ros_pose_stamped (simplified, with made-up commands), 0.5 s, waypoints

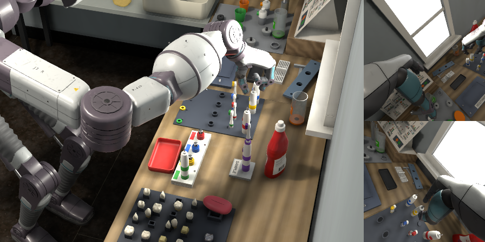R 674 335 101, -1 -1 -100, 66 75 -1, 16, tips 22 32 153, 23 84 155, 9 54 93. L 513 653 318, 0 0 -100, -100 0 0, 119, tips 21 13 152, 30 -130 154, 6 -130 154. Camera 1278 -934 1269, -41 60 -68, 83 55 -2
right_pose: {position: {x: 0.6736, y: 0.3355, z: 0.1014}, orientation: {x: -0.354, y: -0.935, z: 0.005, w: 0.001}}
right_gripper: {position: 0.0162}
right_thumb: {thumb_x: 0.0216, thumb_y: 0.0322, thumb_z: 0.1529}
right_index: {index_x: 0.0227, index_y: 0.0837, index_z: 0.1547}
right_middle: {middle_x: 0.0087, middle_y: 0.0540, middle_z: 0.0930}
left_pose: {position: {x: 0.5131, y: 0.6525, z: 0.3177}, orientation: {x: -0.707, y: 0.707, z: 0.000, w: 0.000}}
left_gripper: {position: 0.1190}
left_thumb: {thumb_x: 0.0214, thumb_y: 0.0135, thumb_z: 0.1519}
left_index: {index_x: 0.0299, index_y: -0.1296, index_z: 0.1536}
left_middle: {middle_x: 0.0057, middle_y: -0.1301, middle_z: 0.1545}

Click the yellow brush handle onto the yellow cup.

right_pose: {position: {x: 0.6730, y: 0.3356, z: 0.0820}, orientation: {x: -0.350, y: -0.937, z: 0.005, w: 0.001}}
right_gripper: {position: 0.0155}
right_thumb: {thumb_x: 0.0214, thumb_y: 0.0324, thumb_z: 0.1529}
right_index: {index_x: 0.0223, index_y: 0.0834, index_z: 0.1546}
right_middle: {middle_x: 0.0086, middle_y: 0.0542, middle_z: 0.0925}
left_pose: {position: {x: 0.5132, y: 0.6525, z: 0.3177}, orientation: {x: -0.707, y: 0.707, z: 0.000, w: 0.000}}
